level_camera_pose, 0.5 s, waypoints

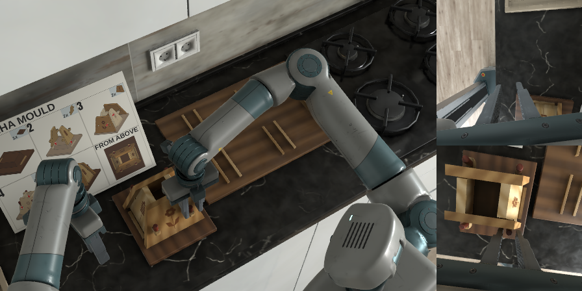R -53 1330 666, 0 100 0, 86 0 52, 28. L -256 1223 506, 15 97 -19, -64 24 73, 33. Base. Camera 1430, 1 84 54, 100 -1 0
R487833417500600500586500552028 L436806376515597481436524573033 B500500500

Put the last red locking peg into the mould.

R500813421500600500586500552046
